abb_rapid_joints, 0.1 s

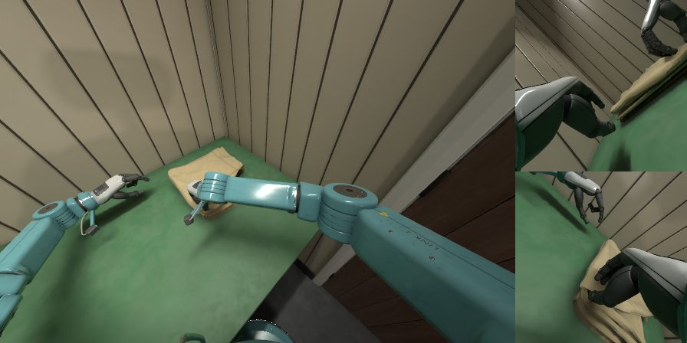R joints 71 -8 -88 70 34 -53 46, 492 193 63, 8 7 -99, 73 68 11, 24, tips 15 27 125, 21 65 126, 4 67 125. L joints 26 45 -8 53 138 -59 -105, 566 424 74, 61 -43 -67, -50 45 -74, 21, tips 15 -22 125, 15 -71 125, 6 -44 74. Torso joints 305. Base. Head 0 45. Camera 150 0 563, 71 0 -71, 0 -100 0
T_ROB_R: MoveAbsJ [70.9,-8.2,-87.6,70.1,33.7,-53.5,46.4], vmax, fine, tool0;
T_ROB_R: g_MoveTo 24.1;
T_ROB_R: Set_thumb [15.2,27.1,124.7];
T_ROB_R: Set_index [21.2,65.4,125.8];
T_ROB_R: Set_middle [4.1,67.0,125.3];
T_ROB_L: MoveAbsJ [26.4,44.9,-7.8,52.6,138.1,-59.0,-105.4], vmax, fine, tool0;
T_ROB_L: g_MoveTo 21.2;
T_ROB_L: Set_thumb [15.2,-21.6,124.7];
T_ROB_L: Set_index [15.5,-71.5,125.4];
T_ROB_L: Set_middle [5.8,-44.1,74.0];
Set_torso [304.9];
Set_base [0.0,0.0,0.0];
Set_head [-0.1,45.0];

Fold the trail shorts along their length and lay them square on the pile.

T_ROB_R: MoveAbsJ [71.4,-7.8,-87.1,71.1,34.1,-54.3,46.3], vmax, fine, tool0;
T_ROB_R: g_MoveTo 12.0;
T_ROB_R: Set_thumb [16.2,39.1,121.7];
T_ROB_R: Set_index [21.2,61.4,123.8];
T_ROB_R: Set_middle [4.1,63.0,124.3];
T_ROB_L: g_MoveTo 21.3;
T_ROB_L: Set_thumb [15.7,-21.8,124.5];
T_ROB_L: Set_index [15.4,-71.6,125.4];
T_ROB_L: Set_middle [5.7,-44.0,74.0];
Set_base [-0.1,0.0,0.0];
Set_head [-0.2,45.0];
